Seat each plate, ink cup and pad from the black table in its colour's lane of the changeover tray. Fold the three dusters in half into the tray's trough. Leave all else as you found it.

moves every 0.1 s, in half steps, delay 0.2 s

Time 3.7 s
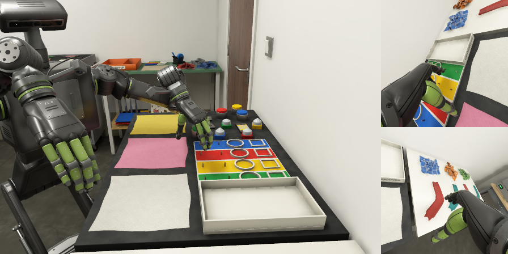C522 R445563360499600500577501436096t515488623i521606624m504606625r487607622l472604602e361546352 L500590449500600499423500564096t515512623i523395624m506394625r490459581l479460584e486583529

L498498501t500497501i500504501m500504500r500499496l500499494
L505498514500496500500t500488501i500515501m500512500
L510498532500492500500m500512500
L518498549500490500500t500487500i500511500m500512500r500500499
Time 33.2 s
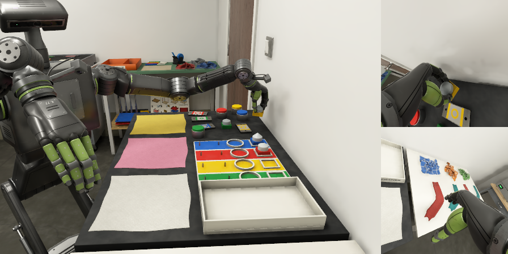C522 R446563360499600500577501436096t515488623i521606624m504606625r487607622l472604602e361546352 L576593535505600504423507436031t514479624i524434625m506433625r490458556l478458551e486572543

L488498435500528500500e499506496
L488496435500528500500e501506492
L487496433500526500500
L487496433500526500500
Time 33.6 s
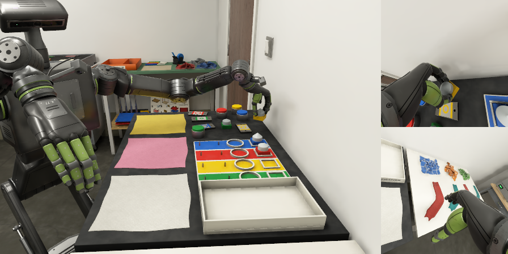C522 R446563360499600500577501436096t515488623i521606624m504606625r487607622l472604602e361546352 L574593521506600504412507453031t514479624i524434625m506433625r490458556l478458551e486574542

L488496435498528501500
L489496437497528500500
L488498435499526498500
L488498438500526500500
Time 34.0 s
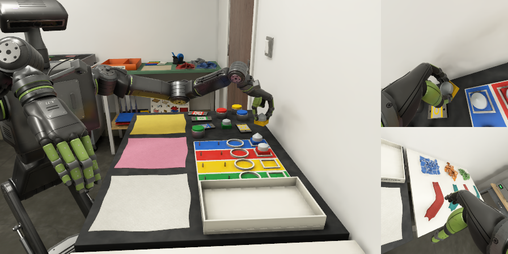C522 R446563360499600500577501436096t515488623i521606624m504606625r487607622l472604602e361546352 L572593506506600502404507472031t514479624i524434625m506433625r490458556l478458551e487576538

L488496438500526500500
L488496435500526500500
L487498433500528500500
L489496437499528498500
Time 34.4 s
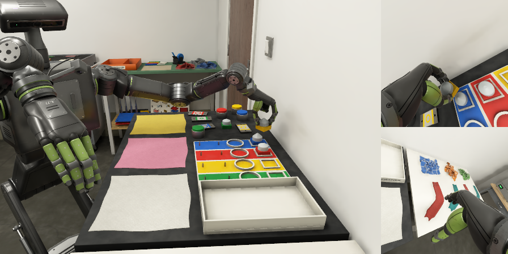C522 R446563360499600500577501436096t515488623i521606624m504606625r487607622l472604602e361546352 L571593492507600501401507492031t514479624i524434625m506433625r490458556l478458551e488577533

L488496438497526500500
L488496435498526501500
L488498435500526500500
L488496435500528500500
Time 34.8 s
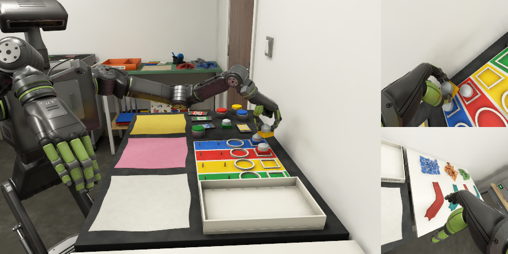C522 R446563360499600500577501436096t515488623i521606624m504606625r487607622l472604602e361546352 L569593478507600499401507512031t514479624i524434625m506433625r490458556l478458551e489578527

L488498438500528500500
L488496438499526498500
L488500438499526498500
L490510448500522500500
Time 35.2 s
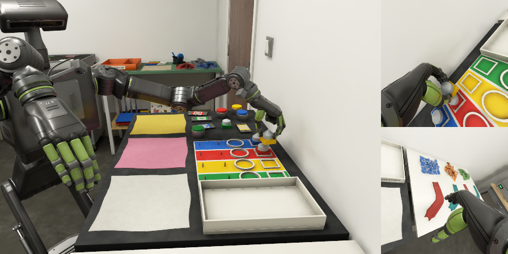C522 R446563360499600500577501436096t515488623i521606624m504606625r487607622l472604602e361546352 L568593465506600498405507530031t514479624i524434625m506433625r490458556l478458551e490577521

L492522461500516500500
L494534477
L495542493500504500500
L497536500
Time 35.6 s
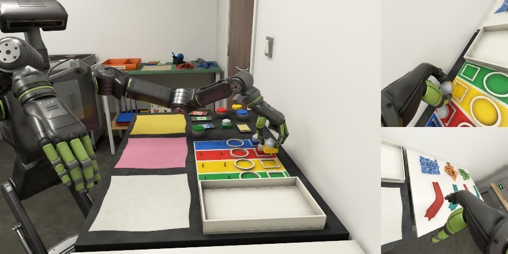C522 R446563360499600500577501436096t515488623i521606624m504606625r487607622l472604602e361546352 L566597453506600497411507546031t514479624i524434625m506433625r490458556l478458551e490579514

L498524501e496506508
L498512501
hold
hold
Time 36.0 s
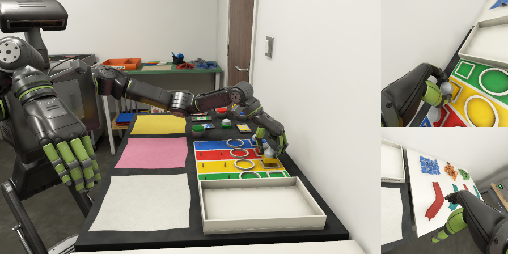C522 R446562360499600500577501436096t515488623i521606624m504606625r487607622l472604602e361546352 L566604453506600497412507547031t514479624i524434625m506433625r490458556l478458551e489581516

hold
L499496498499496498500
L500500497499492498500
L500502497500494500500
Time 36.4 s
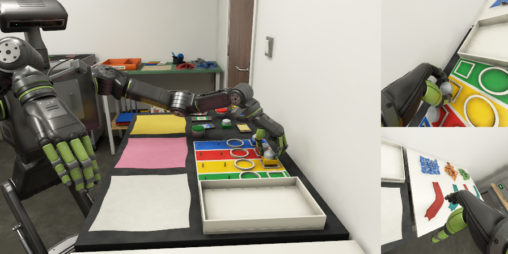C522 R446563360499600500577501436096t515488623i521606624m504606625r487607622l472604602e361546352 L566605452507600497411507546031t514479624i524434625m506433625r490458556l478458551e489581516

L499504498
L499502498
L498504501
L498502501
